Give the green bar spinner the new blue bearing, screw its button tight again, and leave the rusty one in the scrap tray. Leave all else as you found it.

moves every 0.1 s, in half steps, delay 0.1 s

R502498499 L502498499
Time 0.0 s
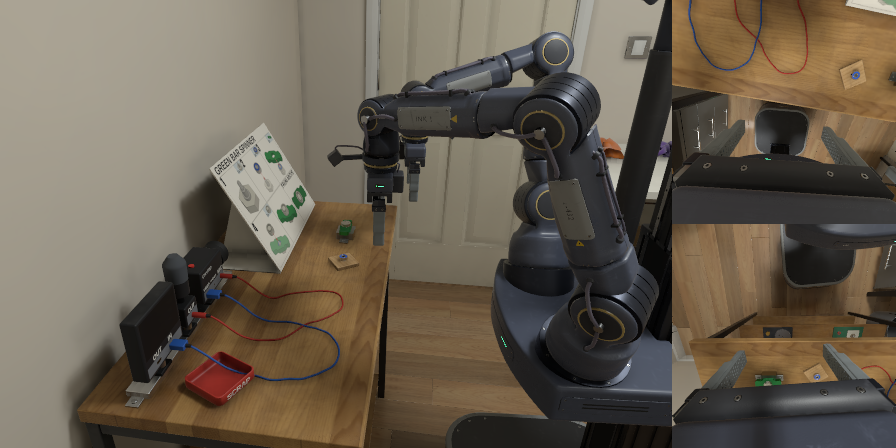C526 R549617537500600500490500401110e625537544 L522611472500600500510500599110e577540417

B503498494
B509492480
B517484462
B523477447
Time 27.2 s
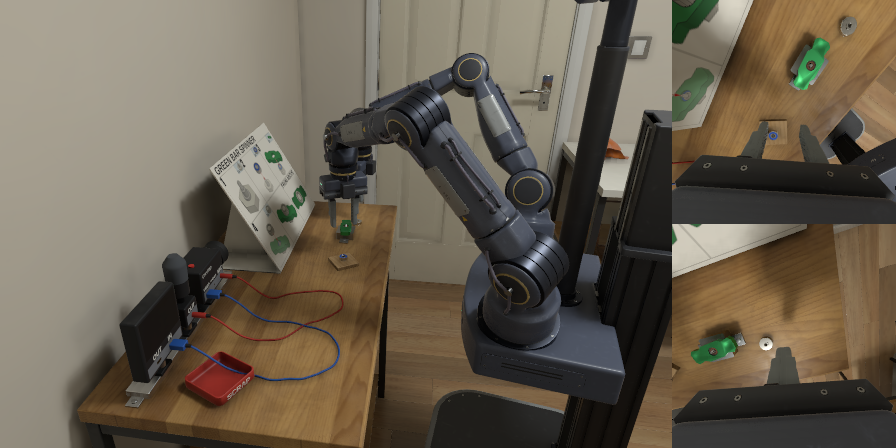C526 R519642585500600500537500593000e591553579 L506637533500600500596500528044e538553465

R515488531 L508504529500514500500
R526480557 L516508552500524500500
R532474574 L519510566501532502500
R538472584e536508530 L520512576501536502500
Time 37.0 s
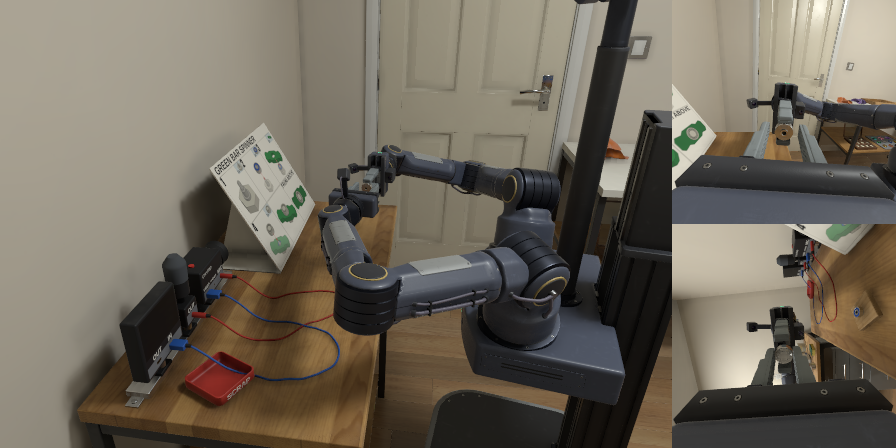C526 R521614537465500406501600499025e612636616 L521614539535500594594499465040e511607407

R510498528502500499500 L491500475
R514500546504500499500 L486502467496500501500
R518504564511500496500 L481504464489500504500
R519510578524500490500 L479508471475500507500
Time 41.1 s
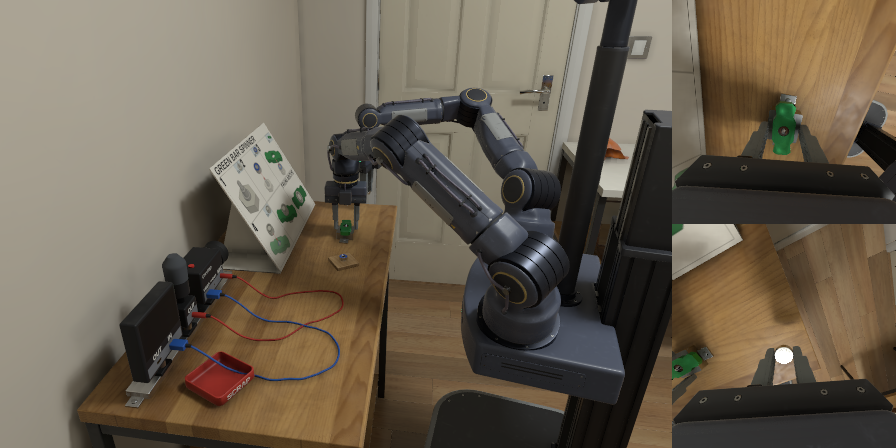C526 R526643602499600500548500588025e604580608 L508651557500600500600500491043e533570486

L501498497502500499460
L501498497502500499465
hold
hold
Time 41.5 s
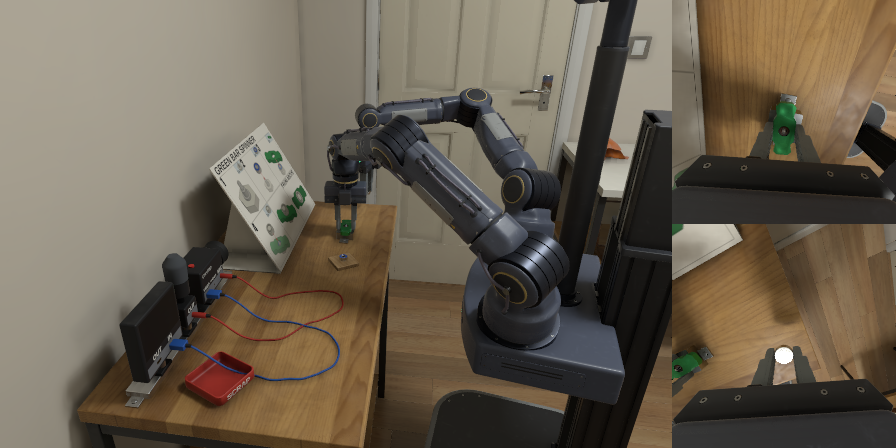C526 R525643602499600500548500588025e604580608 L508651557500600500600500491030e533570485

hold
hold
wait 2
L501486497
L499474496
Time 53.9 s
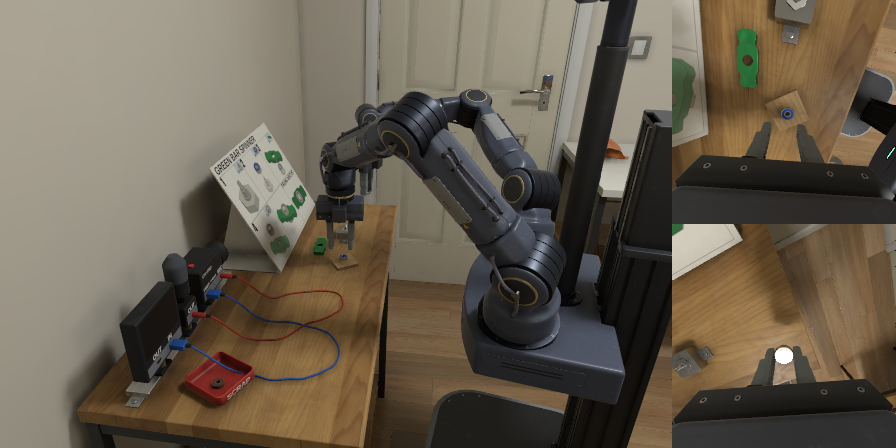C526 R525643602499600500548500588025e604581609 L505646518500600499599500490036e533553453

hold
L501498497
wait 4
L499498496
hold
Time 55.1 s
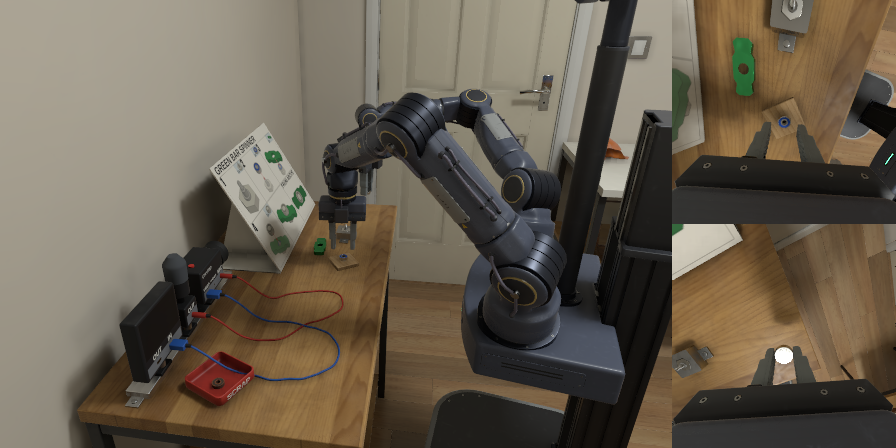C526 R526643602499600500548500588025e604581609 L505647519500600500599500490036e533554454

L501534496
L501526497
L501516497
L501504497
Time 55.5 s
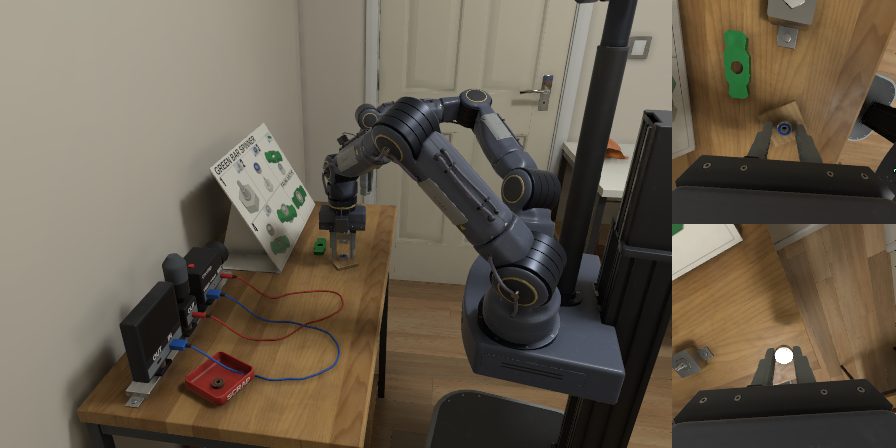C526 R525643602499600500548500588025e604581609 L505653519500600500599500490033e531556456

hold
L502498499501500502467
hold
hold
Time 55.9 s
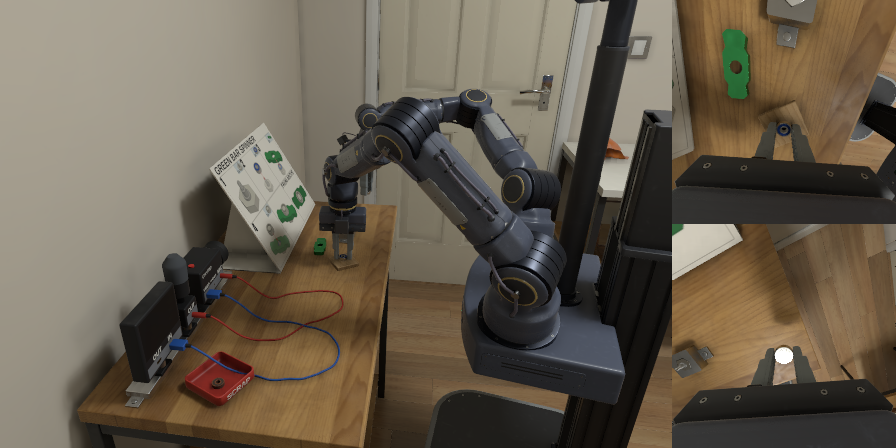C526 R526643602499600500548500588025e604581609 L505653519499600500599500490021e531556456

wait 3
L501482497
L501464502
L503450527
L506452553
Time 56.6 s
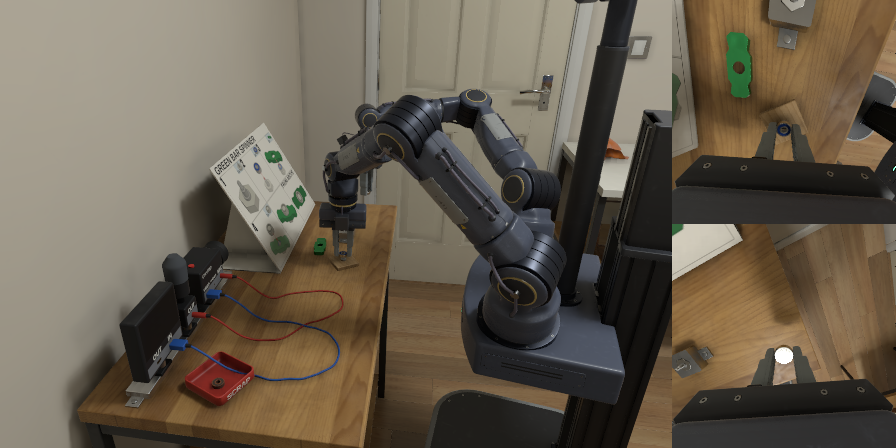C526 R525643602499600500548500588025e604581609 L505650519499600500599501490021e532554455

L508468578
L508488588500498500500
L508498597
L508500597
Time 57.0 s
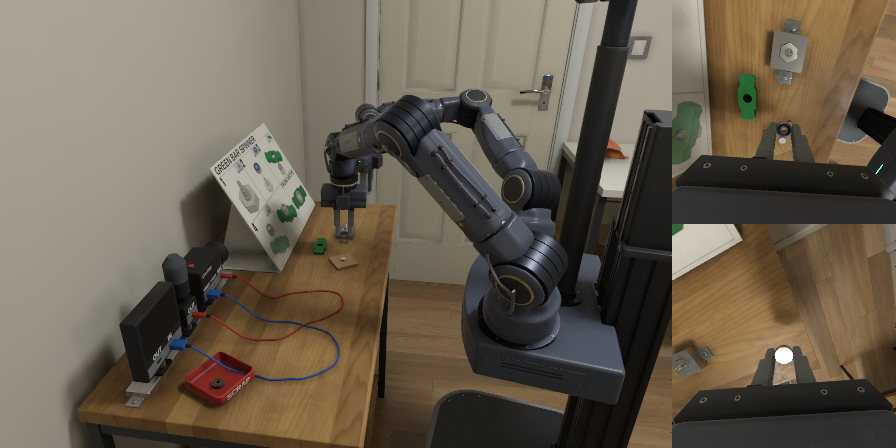C526 R526643602499600500548500588025e604581609 L506643534500600499600500490021e533557465

L509504588502500499500
L507510576
L504514554
L502514531
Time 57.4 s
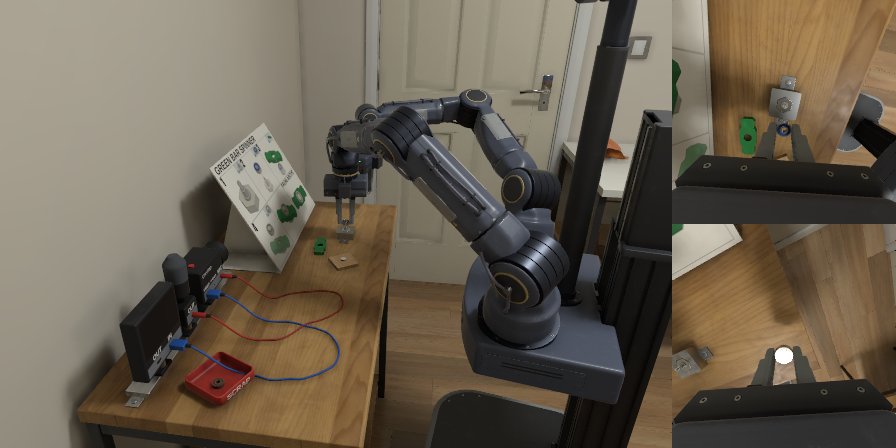C526 R525643602499600500548500588025e604581609 L508645554500600500600500491021e534567483

L501508510
hold
L501498497
hold
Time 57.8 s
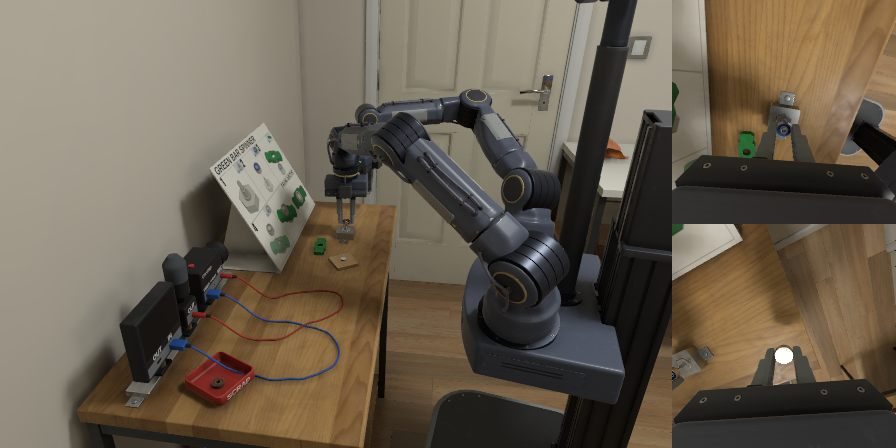C526 R526643602499600500548500588025e604581609 L508646557500600500600500491021e534569484

hold
L501504497
L499508498
L499510498
L501510497
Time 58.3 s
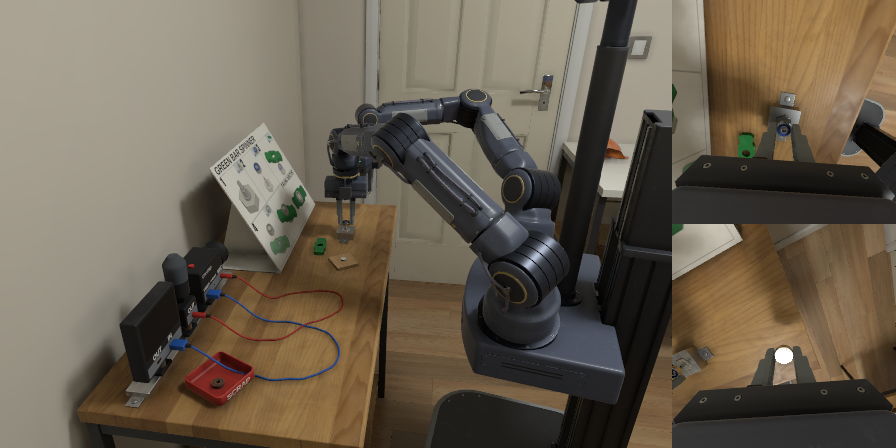C526 R526643602499600500548500588025e604581609 L508648557500600500600500491021e533569485

L501510497
L501510497
L501510497
L501508497
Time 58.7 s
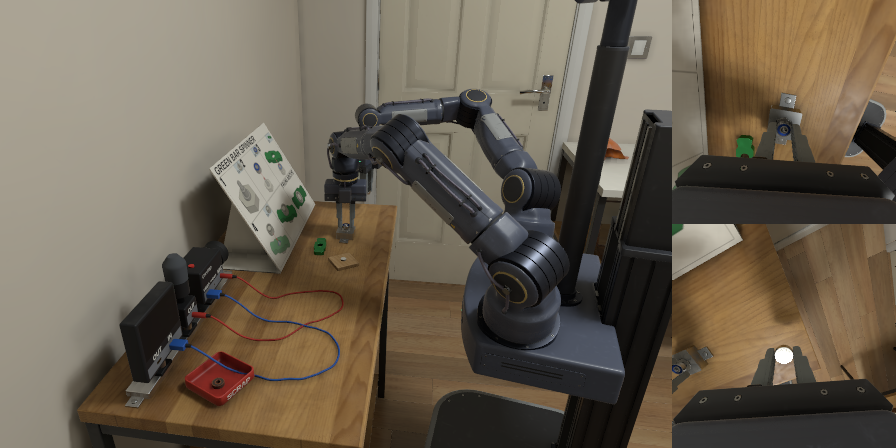C526 R526643602499600500548500588025e604581609 L508650557500600500600500491021e533570485

L501504497
hold
hold
L501500497500500500512
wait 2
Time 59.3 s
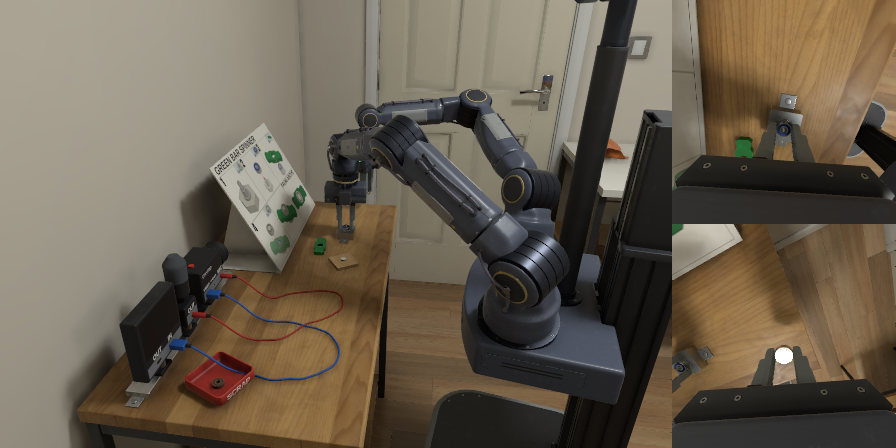C526 R526643602499600500548500588025e604581609 L508651557500600500600500491022e533570485

hold
hold
hold
L501486497
L499466496
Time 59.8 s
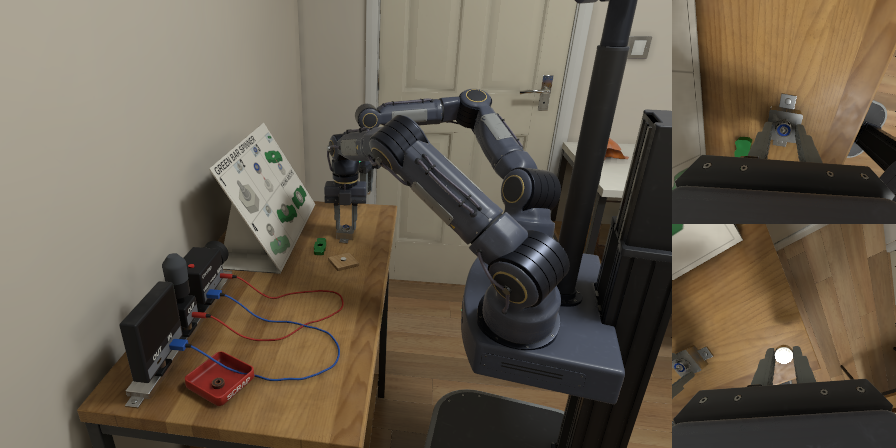C526 R525643602499600500548500588025e604581609 L508651557500600500600500491033e533570485

L482458479500500500511
L451472451
L429492430
L425506425
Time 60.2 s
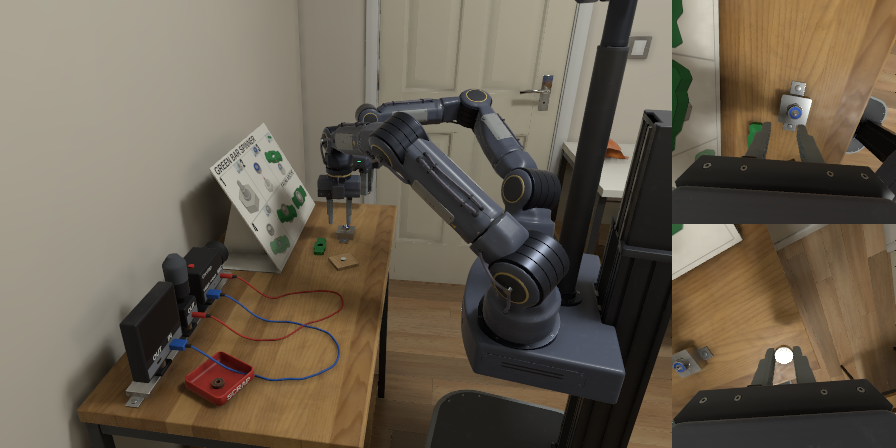C526 R526643602499600500548500588025e604581609 L502645551500600500600500491043e532568481

L440514438
L463520462
L483516481
hold
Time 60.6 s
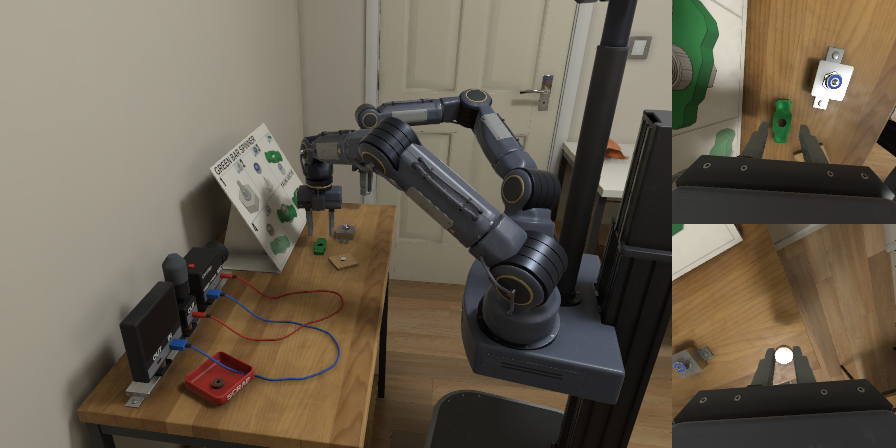C526 R526643602499600500548500588025e604581609 L490649540500600500600500491044e527569474

hold
hold
hold
L501510497
L501520497
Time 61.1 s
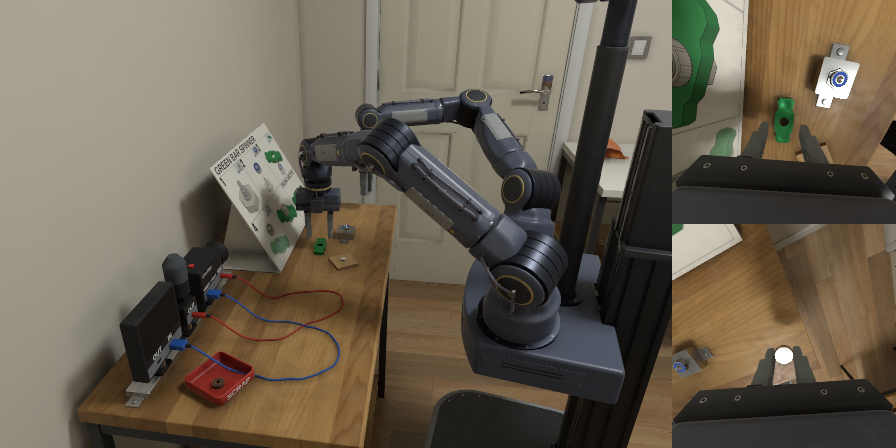C526 R526643602499600500548500588025e604581609 L490649540500600500600500491044e527569473

L503528497
L504528499
L501524497
L499516498
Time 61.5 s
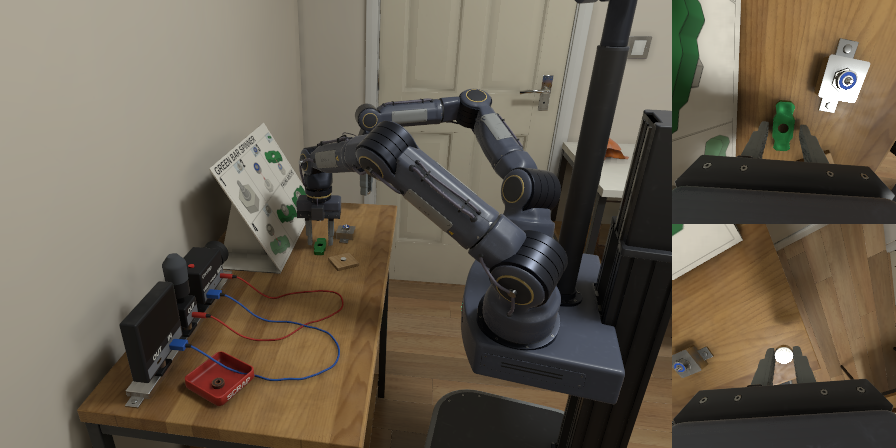C526 R525643602499600500548500588025e604581609 L491655540500600499600500490044e525571474

hold
L501502497
hold
L501498497501498502460
L501498497501500502460
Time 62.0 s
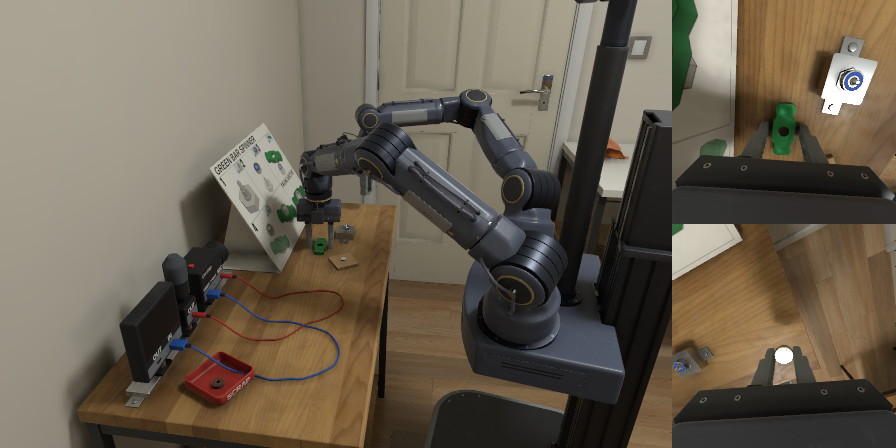C526 R526643602499600500548500588025e604581609 L490657540500600500600500491044e525571474

L501498497500500500460
hold
hold
L501498497500500500468
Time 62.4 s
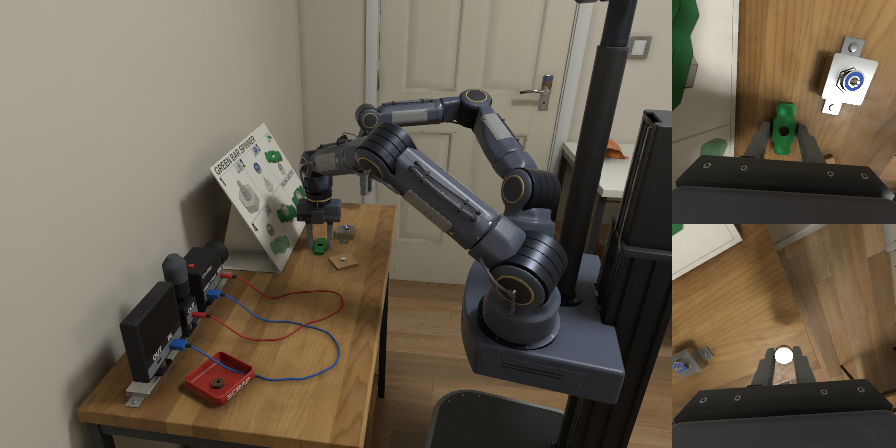C526 R526643602499600500548500588025e604581609 L490656540500600500600500491032e525571474

hold
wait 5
L502482499e497500492
L504462501
L514438510
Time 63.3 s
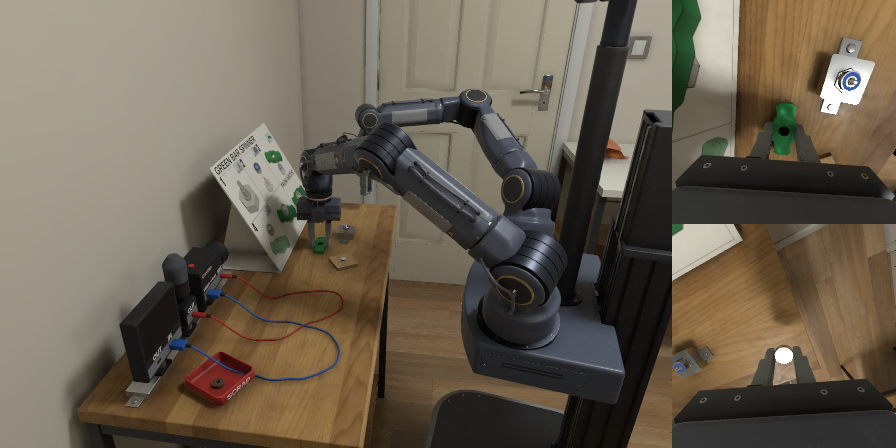C526 R525643602499600500548500588025e604581609 L491654540500600500600500491030e525571474

L529432524
L549452544
L563482560
L569500565
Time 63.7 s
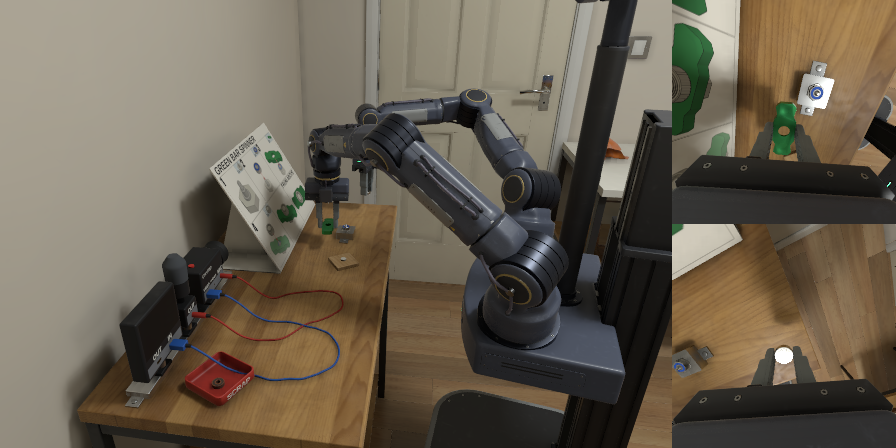C526 R526643602499600500548500588025e604581609 L498644547500600500600500491030e529567476

L565506558
L540512535
L517520513502500499500
L503514501
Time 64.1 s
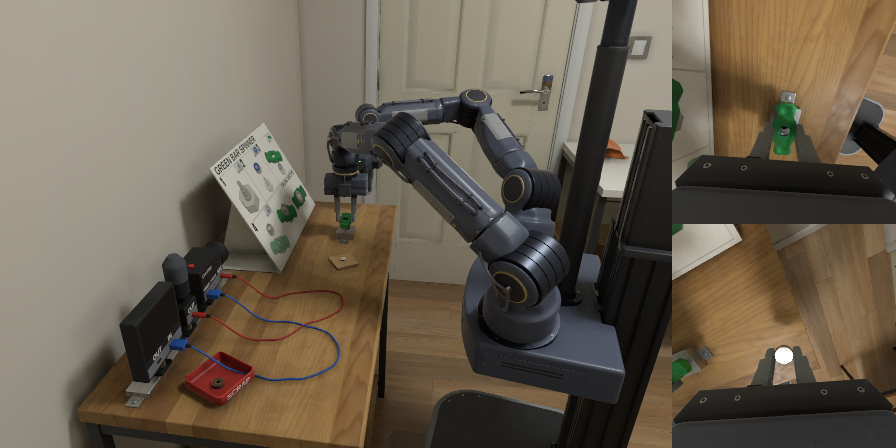C526 R526643602499600500548500588025e604581609 L508646557500600499600500491030e534569485

L501506497
hold
L501498497
hold
L501502497
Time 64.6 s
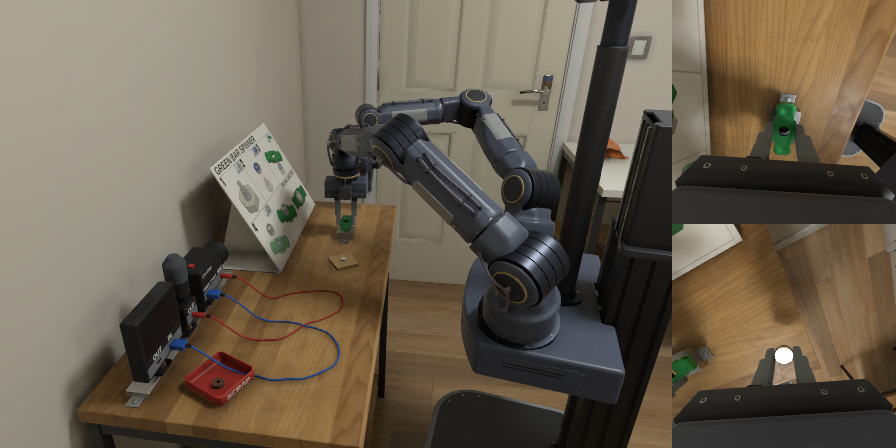C526 R526643602499600500548500588025e604581609 L508647557500600500600500491030e533569485

L501508497
L501512497
L499510498
L501510497
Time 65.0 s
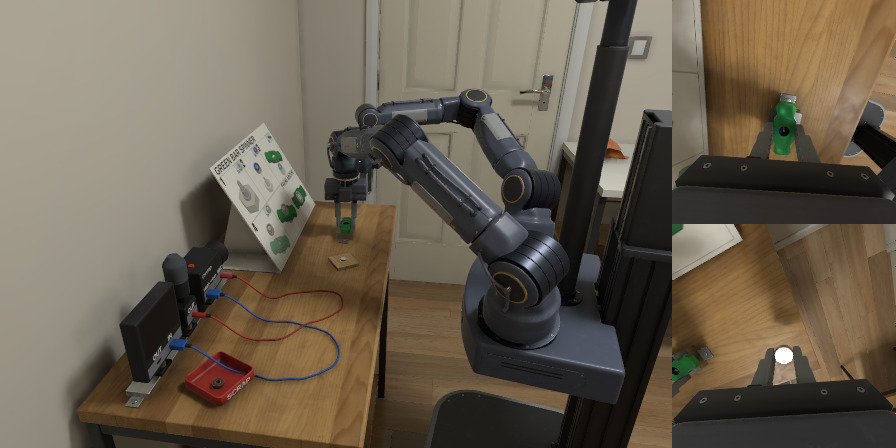C526 R526643602499600500548500588025e604581609 L508649557500600500600500491030e533570485

L501508497
L501506497
hold
hold
L501500497500500500512
